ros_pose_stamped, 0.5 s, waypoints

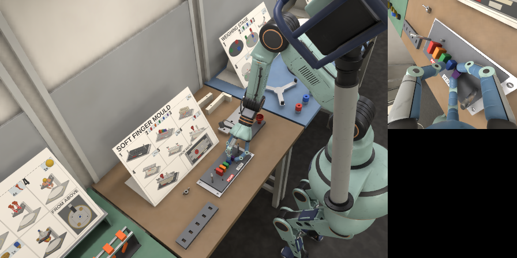R 331 192 46, -1 69 -73, 3 -73 -69, 27, tips 0 -23 147, 17 9 144, -18 13 146. Base. Camera -185 866 1146, 50 -47 -73, -77 -63 -12
pose: {position: {x: 0.3309, y: 0.1917, z: 0.0459}, orientation: {x: -0.929, y: -0.015, z: -0.001, w: 0.370}}
gripper: {position: 0.0271}
thumb: {thumb_x: 0.0000, thumb_y: -0.0233, thumb_z: 0.1467}
index: {index_x: 0.0165, index_y: 0.0093, index_z: 0.1444}
middle: {middle_x: -0.0183, middle_y: 0.0130, middle_z: 0.1457}
base: {forward: 0.0000, left: 0.0000, turn_left: 0.000}

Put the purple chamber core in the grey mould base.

pose: {position: {x: 0.3323, y: 0.1903, z: 0.0635}, orientation: {x: -0.929, y: -0.013, z: 0.001, w: 0.371}}
gripper: {position: 0.0420}
thumb: {thumb_x: 0.0000, thumb_y: -0.0263, thumb_z: 0.1467}
index: {index_x: 0.0266, index_y: 0.0210, index_z: 0.1476}
middle: {middle_x: -0.0235, middle_y: 0.0137, middle_z: 0.1463}
base: {forward: 0.0001, left: -0.0001, turn_left: 0.000}
